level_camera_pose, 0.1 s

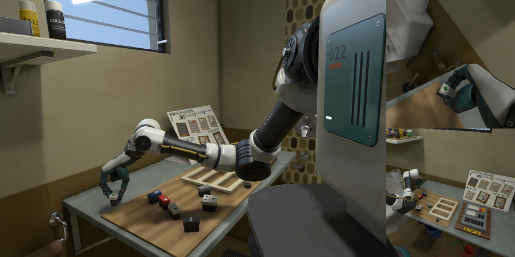R -255 320 665, -5 100 0, -99 -5 9, 18, tips 16 32 124, 23 65 125, 7 64 125, -9 40 58, -21 40 53. Base. Camera 393, -1 18 98, 100 4 0
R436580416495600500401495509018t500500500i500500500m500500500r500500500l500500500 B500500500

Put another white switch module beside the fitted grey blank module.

R437571419495600500402495519003t502518494i499490497m499490496r500501498l500501498
